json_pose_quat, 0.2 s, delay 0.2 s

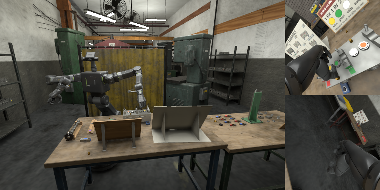R 531 -45 203, -5 -10 -99, 90 -43 0, 18, tips 17 24 107, 17 70 108, 6 43 74, -10 40 66, -22 39 60. L 240 664 123, -4 9 -99, -90 -43 -1, 18, tips 17 -24 106, 17 -70 108, 6 -43 74, -10 -41 65, -22 -40 59. Base. Camera 1398 1050 590, -92 -29 -26, -30 95 -1
{"right": {"position": [0.531, -0.045, 0.203], "rotation": [0.028, 0.844, 0.533, -0.046], "gripper": 0.018, "thumb": [0.017, 0.024, 0.107], "index": [0.017, 0.070, 0.108], "middle": [0.006, 0.043, 0.074], "ring": [-0.010, 0.040, 0.066], "little": [-0.022, 0.039, 0.060]}, "left": {"position": [0.240, 0.664, 0.123], "rotation": [0.030, -0.845, 0.532, 0.041], "gripper": 0.018, "thumb": [0.017, -0.024, 0.106], "index": [0.017, -0.070, 0.108], "middle": [0.006, -0.043, 0.074], "ring": [-0.010, -0.041, 0.065], "little": [-0.022, -0.040, 0.059]}, "base": [0.000, 0.000, 0.000]}

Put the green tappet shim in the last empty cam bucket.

{"right": {"middle": [0.007, 0.044, 0.073], "ring": [-0.010, 0.040, 0.065], "little": [-0.021, 0.038, 0.059]}, "left": {"position": [0.239, 0.666, 0.117], "gripper": 0.009, "thumb": [0.017, -0.029, 0.106], "index": [0.018, -0.062, 0.108], "ring": [-0.010, -0.040, 0.066], "little": [-0.021, -0.039, 0.060]}}
